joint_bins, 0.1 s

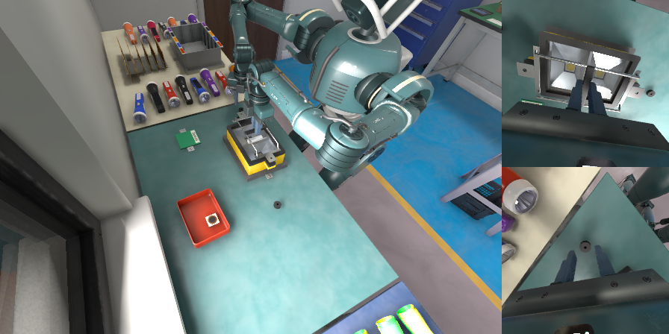R joints 100 63 -105 135 -91 83 -163, 321 -224 50, 0 -1 -100, -81 58 0, 35. L joints 100 17 -91 106 100 -90 89, 374 3 122, 0 0 -100, 0 100 0, 12. Torso joints 251. Base. Camera 677 506 690, -30 -52 -80, -90 44 5

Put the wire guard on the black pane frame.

128 128 128 128 128 128 128 82 127 128 127 128 127 129 128 0 128 128 128 128
